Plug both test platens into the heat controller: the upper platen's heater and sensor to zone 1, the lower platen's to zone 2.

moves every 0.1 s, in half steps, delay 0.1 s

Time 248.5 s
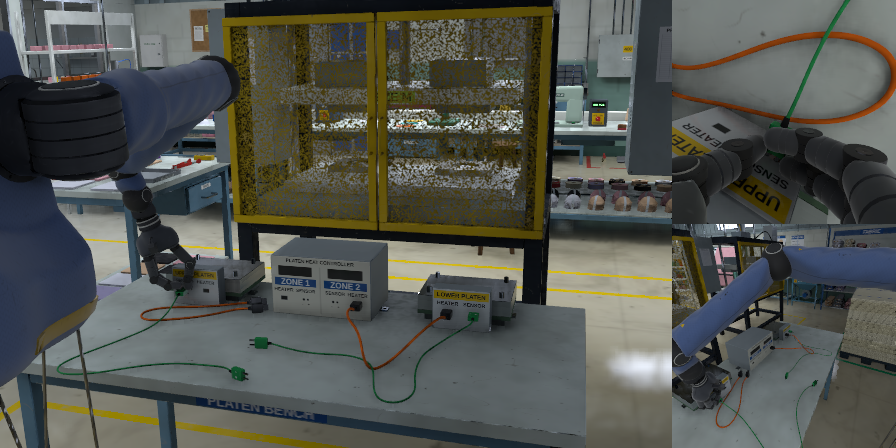C515 R388664722530595508405530498005t500472679i515493663m485507672e432525655

R505502517
R508502520
R509502524
R508502526
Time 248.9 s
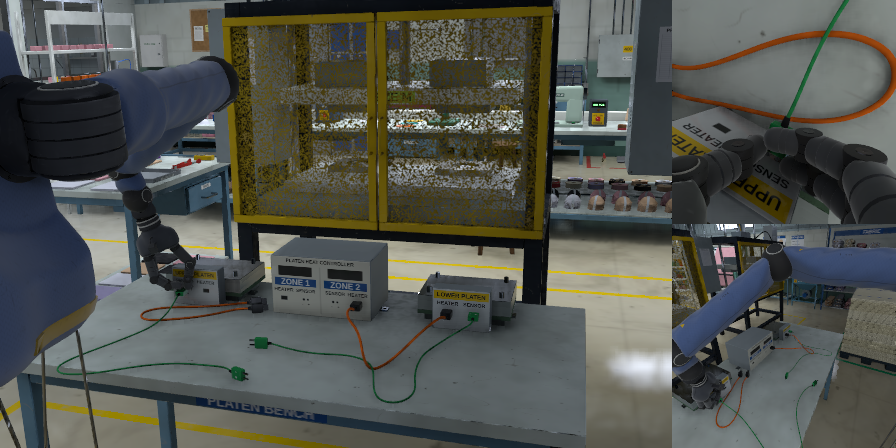C515 R388664723530595508405531498004t500473679i515493663m485507672e432526655

R499500501500500500500
R499500501500498500500
hold
R501500501
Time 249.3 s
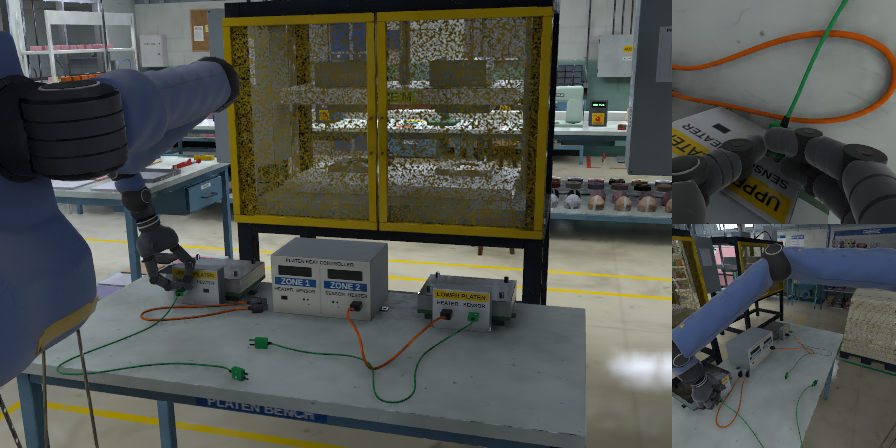C515 R388664723531595508405531498005t500472679i515493663m485506672e432526655

hold
hold
hold
R499502493499498501500
R496502484
